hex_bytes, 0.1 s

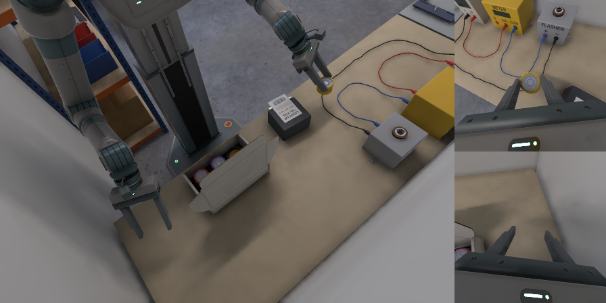R -334 795 187, 15 83 -54, -96 0 -26, 80. L 253 785 696, 55 81 -21, -36 1 -93, 55. Base. Camera 908, -12 87 48, 99 14 0

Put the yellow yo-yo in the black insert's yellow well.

8038008068008008006107D39077B57DE8008379C7800800800
